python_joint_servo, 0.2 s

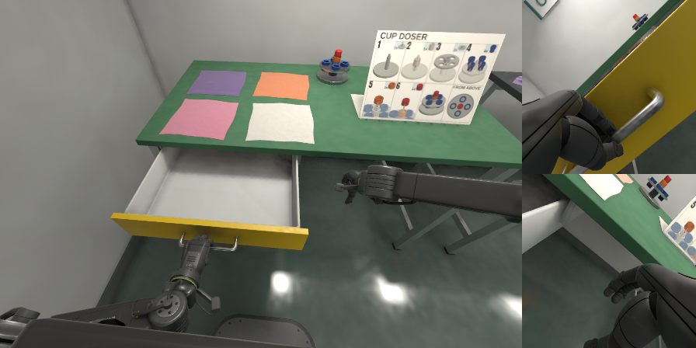R joints 88 56 -115 115 -144 58 -93, 514 -229 817, 0 0 -100, 99 -11 0, 54, tips 13 6 105, 20 73 105, 5 73 105, -9 34 55, -18 33 50. L joints -6 57 -64 135 -54 -70 93, 327 171 761, 50 0 -87, -87 0 -50, 1, tips 13 -31 104, 17 -45 105, 3 -45 105, -11 -47 103, -24 -45 92. Torso joints 675. Base. Head 5 50. Camera 130 6 1340, 64 6 -77, 9 -100 0
right.servo_j([1.542, 0.976, -2.009, 2.004, -2.510, 1.018, -1.615])
right.gripper.move(0.054)
right.move_thumb(0.013, 0.006, 0.105)
right.move_index(0.020, 0.073, 0.105)
right.move_middle(0.005, 0.073, 0.105)
right.move_ring(-0.009, 0.034, 0.055)
right.move_little(-0.018, 0.033, 0.050)
left.servo_j([-0.111, 0.986, -1.116, 2.358, -0.935, -1.224, 1.614])
left.gripper.move(0.001)
left.move_thumb(0.013, -0.031, 0.104)
left.move_index(0.017, -0.045, 0.105)
left.move_middle(0.003, -0.045, 0.105)
left.move_ring(-0.011, -0.047, 0.103)
left.move_little(-0.024, -0.045, 0.092)
torso.move(0.675)
base.move(0.000, 0.000, 0.000)
head.move(0.088, 0.873)

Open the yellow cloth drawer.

right.servo_j([1.543, 0.977, -2.009, 2.007, -2.509, 1.021, -1.615])
right.move_index(0.020, 0.074, 0.105)
left.servo_j([-0.147, 0.990, -1.099, 2.373, -0.954, -1.227, 1.619])
left.gripper.move(0.000)
left.move_thumb(0.017, -0.065, 0.085)
left.move_index(0.016, -0.028, 0.097)
left.move_middle(0.004, -0.039, 0.102)
left.move_ring(-0.010, -0.043, 0.101)
left.move_little(-0.022, -0.041, 0.090)
